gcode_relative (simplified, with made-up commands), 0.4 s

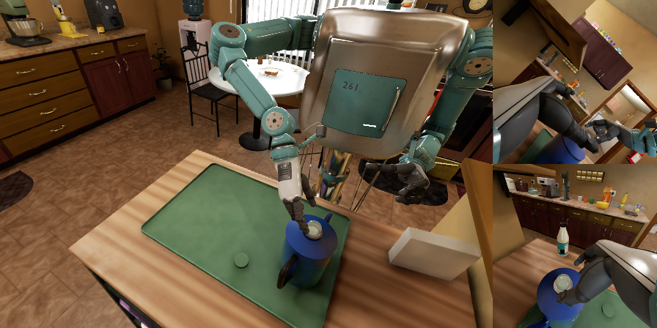R 527 -38 233, -5 56 -83, 100 5 -2, 44, tips 15 6 125, 15 88 126, 6 44 74. L 384 102 286, 57 -82 9, -81 -57 -12, 96, tips 15 12 123, 21 -106 124, 4 -106 125. Camera 900 -31 656, -70 -32 -63, -44 90 3

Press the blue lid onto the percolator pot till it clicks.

T1 G91 G1 X3.7 Y-37.1 Z64.3 A0.0 B0.0 C0.0 S53.7
